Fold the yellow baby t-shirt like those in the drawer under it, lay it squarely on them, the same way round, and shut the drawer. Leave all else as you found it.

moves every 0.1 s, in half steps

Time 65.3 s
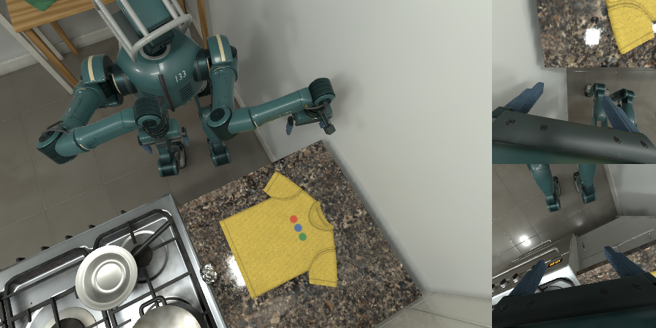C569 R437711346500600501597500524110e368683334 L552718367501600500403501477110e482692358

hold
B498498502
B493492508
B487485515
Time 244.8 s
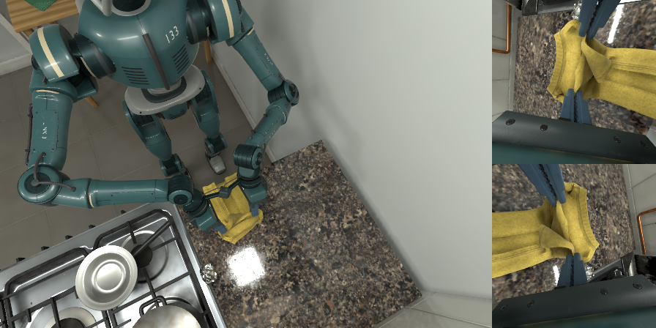C569 R482718281545582466538448424002e384658298 L507717294512585448463552577003e530695387

R518500477 L518502477 B486497500
R515500478 L515500478 B487497500
R513500479 L514500480 B488498500
R513500484 L514500482 B489498500
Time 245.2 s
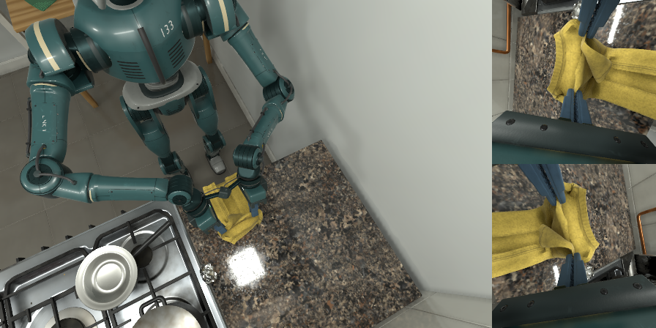C569 R482718281545582466538448424002e384658303 L507718294512585448462552577003e526694389

R512500485 L512500485 B491498500
R510500487 L510498487 B492498500
R506500490 L508500490 B494499500
R507500494 L505500493 B495499500
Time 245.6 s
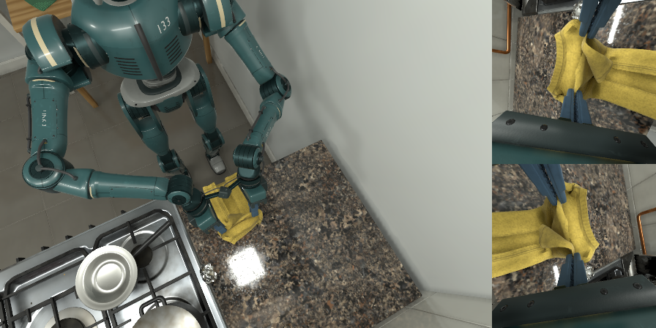C569 R482718281545582466538447424002e384658306 L507717294512585448462552577003e523693390

L503500497
hold
L501500498
R501500498
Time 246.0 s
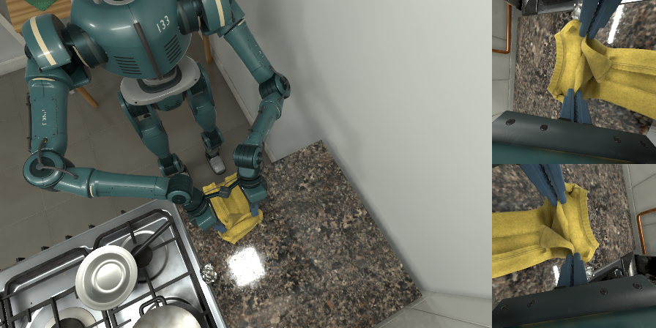C569 R482718282545582466538447424002e384658307 L507717294512585448462552577003e523693391

L500500500
hold
hold
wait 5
R498502506 L499500504
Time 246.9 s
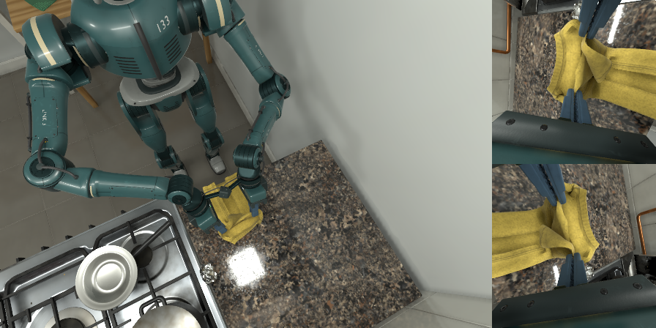C569 R482718281545582466538447424002e385658307 L507717294512585448462552577003e523693391

R496502509 L496502509498500499500
R493502512498500499500 L494502515
R492502514 L493502517498500499500
R493504517498500499500 L493502517
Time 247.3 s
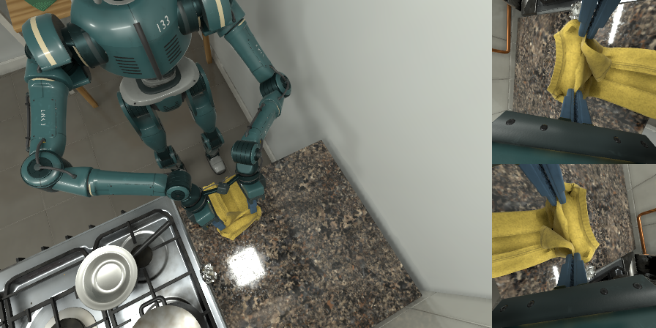C569 R481718284546582465537447424002e383658306 L506718297512584447463553576003e524694393

R493504517 L491504516498500499500
R491506518498500499500 L491506518
R490506520 L490506520498500499500
R492508520498500499500 L492508520496500499500
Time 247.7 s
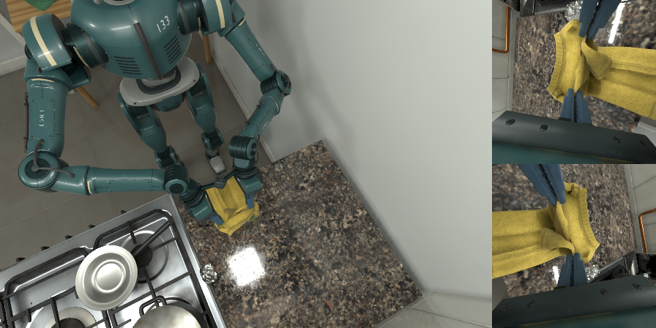C569 R479720288546581464537446425002e381659306 L504719301513583446463554575003e524696396

R492508520496500499500 L491510522
R489510522 L489510522
R489512522498500499500 L489512522498500499500
R489514522498500499500 L489514522496500499500
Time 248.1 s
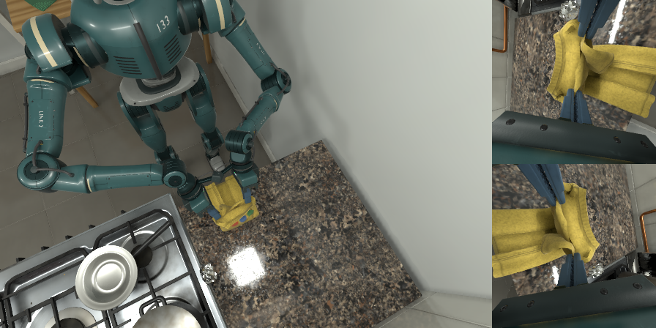C569 R477722293547580463537444426002e379661306 L502721305513582445463556574003e525698400

R490518524496500499500 L489516523
R490520524 L489520523496500499500
R490522524498500499500 L489522523
R489522522498500499500 L489522522498502499500
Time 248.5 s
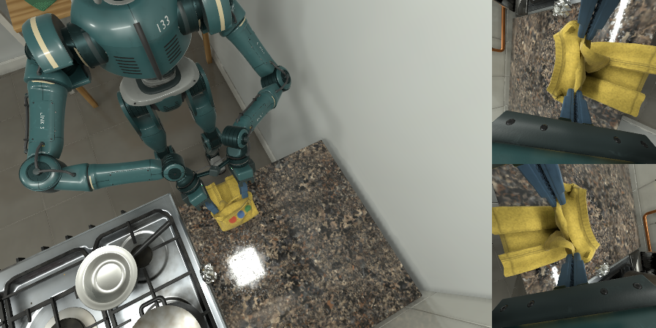C569 R475726298548579461536442427002e378664307 L499726310514581443464558573003e525701405

R490522520496500499500 L490522520497502501500
R492522520 L492522520496500500500
R492522520499500497500 L492522520
R493520519499500497500 L491520518498500499500
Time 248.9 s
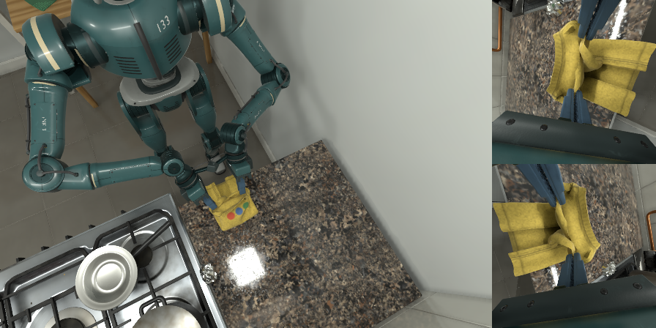C569 R473731302549578460535441428002e376668308 L498730314514580441464559572003e525703410

R493520519498500499500 L491518516498500499500
R493518517498500499500 L493516517
R493516517498500499500 L494516515498500499500
R493514512 L495514513
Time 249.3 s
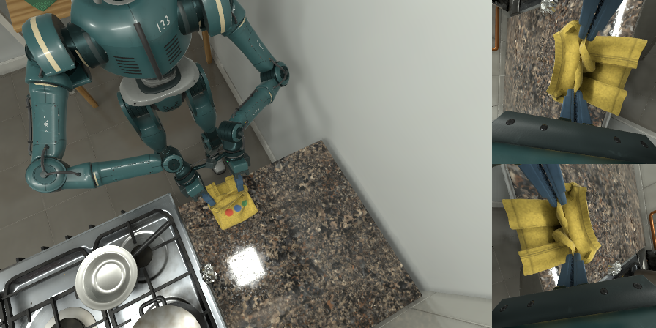C569 R471734306549577459535440428002e375671309 L496734318514579440465560571003e525705414

R495514513498500499500 L493514512
R495514513 L494512510498500499500
R496512511 L494512509
R496510509498500499500e502502501 L496512509
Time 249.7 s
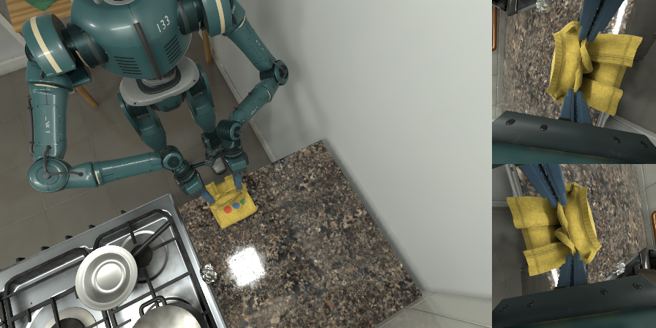C569 R470737308549577459535439429002e375673309 L495736320514578440465561571003e525706416

R496508509 L496510509
R496508509 L497508507498500499500
R495508507 L498506506
L499504504
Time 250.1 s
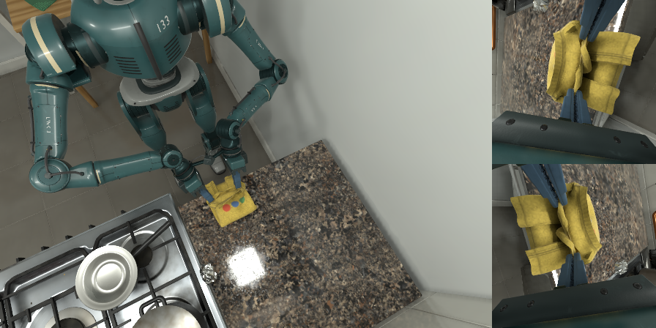C569 R469739310550576458535439429002e375674309 L494738321514578439465562571003e524707418

hold
hold
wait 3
R499502504 L499502504
R497504507 L497502507
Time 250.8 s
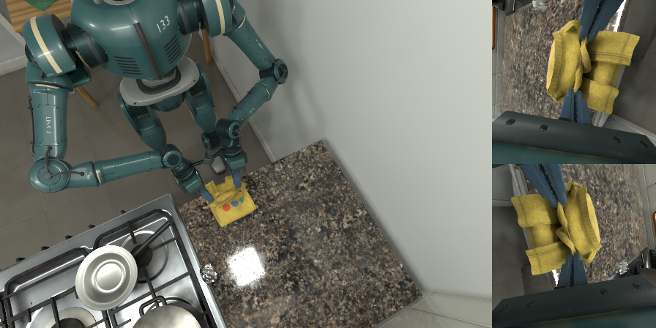C569 R469739310549576458535439429002e375674310 L494738322514578439465561571003e524707418

R496504509 L496504509
R498502506500500500516 L498502506500500500515
L499502504
R499500502
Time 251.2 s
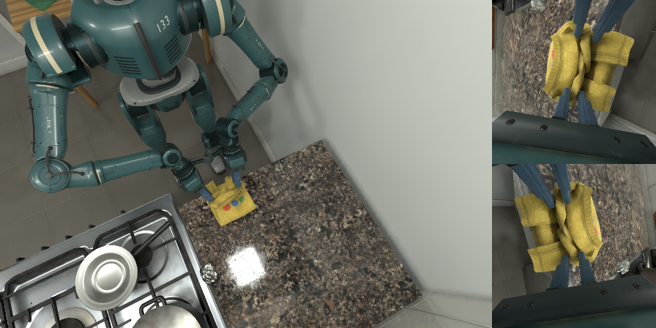C569 R469739311549576458535439429018e375675310 L493739323514578439465562571018e524707419

hold
hold
R498498506 L495498507
R495494513 L493494512
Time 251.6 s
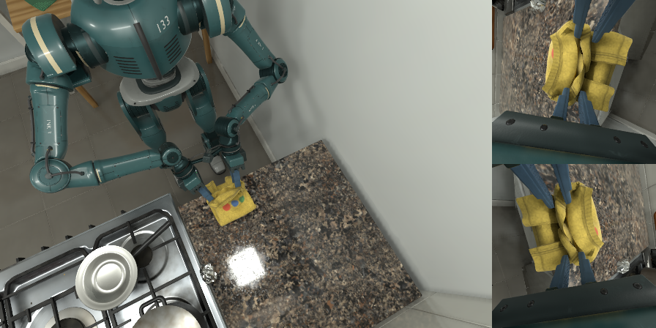C569 R468739312549576458535439429018e375675310 L493738324514578439465562571018e524707420

R491488518 L491488518
R490482520 L490482520
R491476518 L493476519
R492470514 L494470515
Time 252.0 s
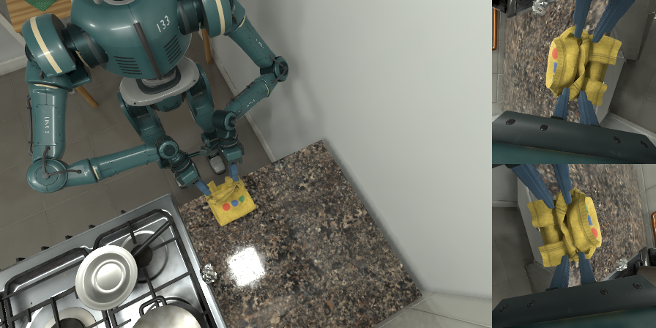C569 R466735316550576458535439429018e373674310 L491734328514578439465562571018e525707421

R496464511 L496464511
R496462509 L496462509
R497466507 L498464506
R499470502 L499470502
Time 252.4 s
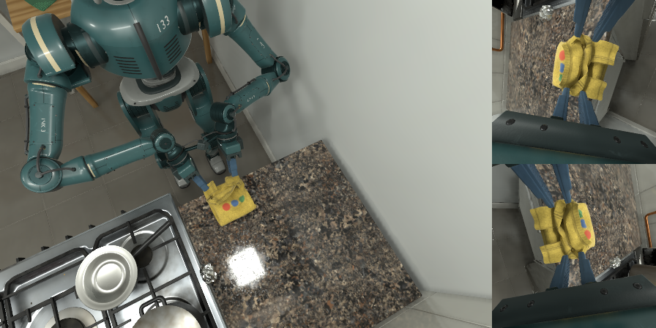C569 R466727318550576458535439429018e373671308 L490726329514578439465562571018e526706420

R500482500 L498482499
hold
hold
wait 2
R502498494504500501496 L504496495504500501496
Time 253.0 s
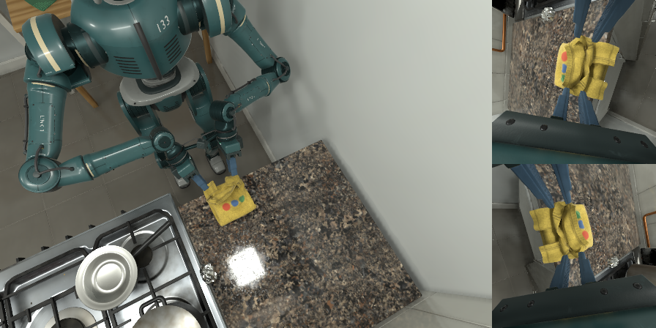C569 R466725318549576458535439429018e373670308 L490725329514578439465562571018e526705419

R503496486508498501491 L508490490507502505491
R506494479510498502500 L510488487510502508500
R507494477512498503500e491480494 L510488485512502509500
R507492477514498501500e493478495 L511484483513502510500
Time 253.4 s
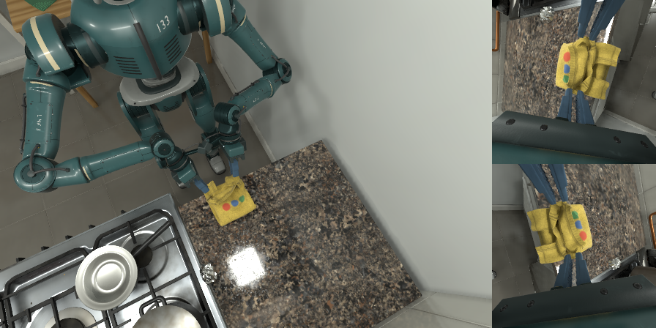C569 R467725314549580464537444426008e372667307 L492723327510582444463555575009e527703415

R508492475514496501492e493478495 L512486481515502510491
R511494472516496502500e500478496 L513488479516502509500
R514496471518496503500e501482496 L514490475517502511500
R516498470520496504500 L514494471517502511500
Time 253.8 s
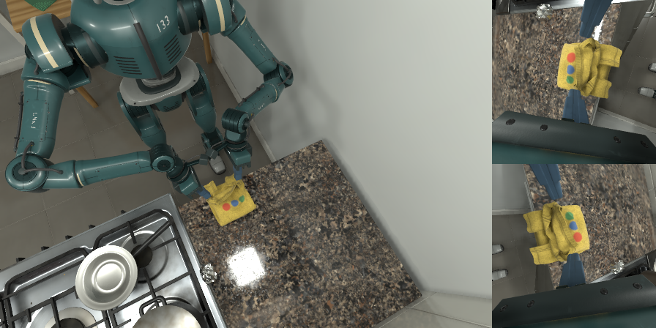C569 R469723308548584475539454420000e371662306 L495720322502589454460543581000e528700408

R519500469521498502500 L513498468517502511500
R521504468521498502500 L511504468519502512500
R523508468523498503500 L511510466519502512500
R524510471522498504500 L512516464517500511500
